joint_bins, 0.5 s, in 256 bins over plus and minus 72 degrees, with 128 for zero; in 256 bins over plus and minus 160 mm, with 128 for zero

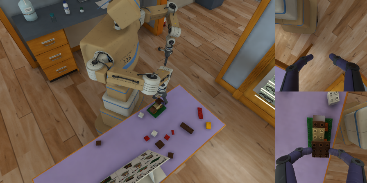R joints 91 -1 -114 87 -66 1 21, 355 -66 800, 0 0 -100, -92 39 0, 40, tips 0 -30 131, 0 27 132. L joints 85 59 -107 125 -73 -15 71, 280 344 807, 0 0 -100, -13 99 0, 43, tips 0 31 146, 0 -29 147. Torso joints 487. Base. Camera 464 -783 1861, -22 56 -80, 92 39 2

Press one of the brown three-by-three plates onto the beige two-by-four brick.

126 127 127 126 129 127 127 51 128 128 128 128 128 128 128 128 128 128 128 128 128 89 128 128 128 128 128 128 128 128 128 128
